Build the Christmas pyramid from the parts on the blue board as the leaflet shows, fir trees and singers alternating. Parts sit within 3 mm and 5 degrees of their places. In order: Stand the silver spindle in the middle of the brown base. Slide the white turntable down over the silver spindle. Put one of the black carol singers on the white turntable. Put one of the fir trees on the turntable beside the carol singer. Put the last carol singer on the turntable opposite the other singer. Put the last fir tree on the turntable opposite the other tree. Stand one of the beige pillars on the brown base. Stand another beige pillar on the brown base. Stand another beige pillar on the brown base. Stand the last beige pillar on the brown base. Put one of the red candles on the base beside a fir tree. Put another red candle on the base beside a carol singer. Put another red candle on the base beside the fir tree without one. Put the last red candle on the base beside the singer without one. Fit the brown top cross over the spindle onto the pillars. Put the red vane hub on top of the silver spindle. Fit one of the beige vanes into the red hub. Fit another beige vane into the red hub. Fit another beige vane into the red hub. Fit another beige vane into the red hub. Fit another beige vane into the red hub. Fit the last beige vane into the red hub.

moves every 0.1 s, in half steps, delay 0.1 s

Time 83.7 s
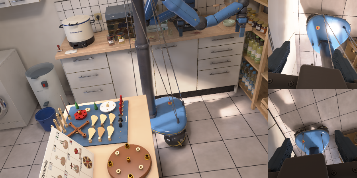C535 R673688647500600500490500400094e597653639 L580711740500600500491500400094e499669737

B527499462
B529498460
B530498459
B532498457
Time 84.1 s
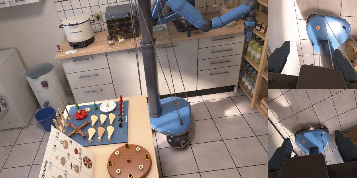C535 R680688626500600500478500402094e603653628 L598711730500600500479500402094e517669736

B533498455
B534498453
B535498452
B536498450
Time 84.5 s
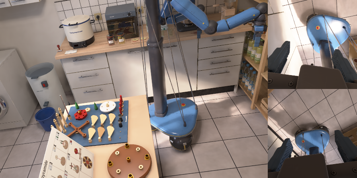C535 R684688601500600500465500406094e608653615 L618711716500600500465500406094e539669733

B537498449
B538498448
B538497447
B539497446
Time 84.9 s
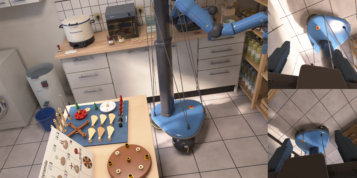C535 R685688573500600500450500413094e612653598 L638711697500600500451500413094e562669727

B540497446
B540498445
B540497444
B540497444
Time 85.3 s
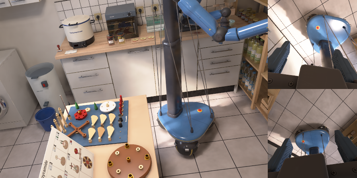C535 R680688542500600500436500423094e613653580 L655711672500600500436500423094e586669715

B541497444
B541498445
B541498445
B540497445
